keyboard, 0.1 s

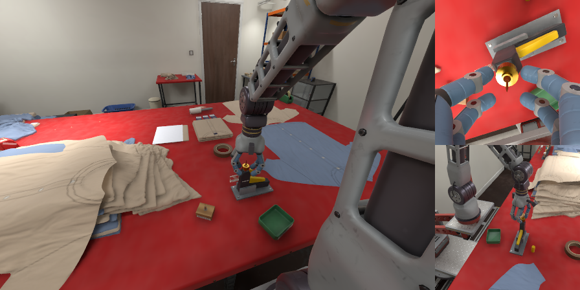R 105 377 410, 0 100 0, 100 0 -10, 30, tips 19 -23 146, 18 23 146, -18 23 147, -18 -23 147. Base. Camera 527, 0 55 83, 100 0 0

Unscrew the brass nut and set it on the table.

> a3 w2 e12
